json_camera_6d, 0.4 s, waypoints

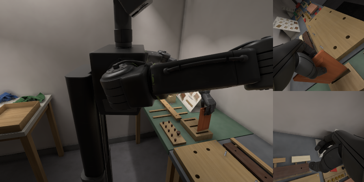R 598 108 475, 1 92 40, 91 16 -39, 30, tips 12 18 105, 18 60 105, 4 61 105, -10 61 102, -23 63 92. L 405 130 846, 0 92 40, -23 -38 89, 8, tips 13 -26 105, 17 -47 106, 3 -47 105, -10 -45 102, -23 -43 92. Base. Camera 640, 0 -92 -39
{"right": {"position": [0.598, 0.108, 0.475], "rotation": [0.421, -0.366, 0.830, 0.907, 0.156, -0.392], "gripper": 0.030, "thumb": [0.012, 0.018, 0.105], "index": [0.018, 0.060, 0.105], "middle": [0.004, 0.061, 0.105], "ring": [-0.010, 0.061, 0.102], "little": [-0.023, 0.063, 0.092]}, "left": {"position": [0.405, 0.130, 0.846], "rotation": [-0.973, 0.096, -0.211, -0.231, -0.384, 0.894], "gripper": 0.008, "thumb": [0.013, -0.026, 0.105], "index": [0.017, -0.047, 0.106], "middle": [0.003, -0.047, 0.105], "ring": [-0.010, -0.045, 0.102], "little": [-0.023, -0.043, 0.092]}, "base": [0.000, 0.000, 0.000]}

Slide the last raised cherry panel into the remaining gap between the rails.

{"right": {"position": [0.598, 0.108, 0.475], "rotation": [0.421, -0.367, 0.829, 0.907, 0.155, -0.392], "gripper": 0.031, "thumb": [0.012, 0.017, 0.105], "index": [0.018, 0.060, 0.105], "middle": [0.004, 0.061, 0.105], "ring": [-0.010, 0.061, 0.102], "little": [-0.023, 0.063, 0.092]}, "left": {"position": [0.384, 0.040, 0.808], "rotation": [-0.973, 0.093, -0.211, -0.231, -0.384, 0.894], "gripper": 0.000, "thumb": [0.014, -0.043, 0.099], "index": [0.017, -0.036, 0.102], "middle": [0.003, -0.045, 0.104], "ring": [-0.010, -0.042, 0.101], "little": [-0.023, -0.042, 0.091]}, "base": [0.000, 0.000, 0.000]}
